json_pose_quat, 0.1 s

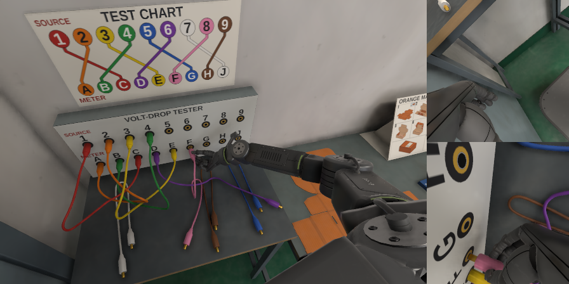R 595 -182 975, 65 75 7, 2 9 -100, 13, tips 13 26 104, 20 52 105, 5 52 105, -9 36 47, -18 35 43. L 124 222 793, -34 7 -94, -94 4 34, 81, tips 13 10 103, 18 -89 104, 3 -90 105, -11 -90 102, -24 -88 86. Base. Head -26 47. Camera 123 -35 1573, 61 -30 -73, -43 -90 0
{"right": {"position": [0.595, -0.182, 0.975], "rotation": [0.692, -0.631, 0.253, -0.241], "gripper": 0.013, "thumb": [0.013, 0.026, 0.104], "index": [0.020, 0.052, 0.105], "middle": [0.005, 0.052, 0.105], "ring": [-0.009, 0.036, 0.047], "little": [-0.018, 0.035, 0.043]}, "left": {"position": [0.124, 0.222, 0.793], "rotation": [0.103, 0.678, -0.714, -0.143], "gripper": 0.081, "thumb": [0.013, 0.010, 0.103], "index": [0.018, -0.089, 0.104], "middle": [0.003, -0.090, 0.105], "ring": [-0.011, -0.090, 0.102], "little": [-0.024, -0.088, 0.086]}, "base": [0.000, 0.000, 0.000], "head": [-0.449, 0.820]}

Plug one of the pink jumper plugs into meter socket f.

{"right": {"position": [0.602, -0.183, 0.975], "rotation": [0.692, -0.631, 0.253, -0.242], "gripper": 0.000, "thumb": [0.014, 0.051, 0.093], "index": [0.018, 0.039, 0.101], "middle": [0.005, 0.040, 0.099], "ring": [-0.009, 0.036, 0.046], "little": [-0.018, 0.034, 0.043]}, "left": {"rotation": [0.102, 0.678, -0.714, -0.142]}}
